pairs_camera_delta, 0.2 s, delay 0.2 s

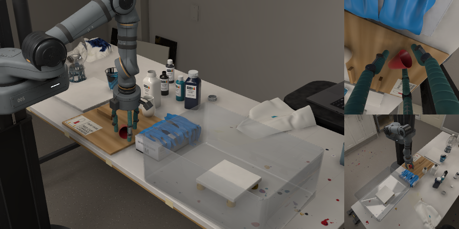R -175 64 1693, -7 78 63, 30 61 -73, 70. Base. Camera 904, 0 -88 -48

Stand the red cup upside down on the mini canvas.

position x=-3 y=+4 z=-7 rotation rx=-8.4 ry=+3.8 rz=-1.1 | base forward=+0 left=+0 turn_left=+0.0
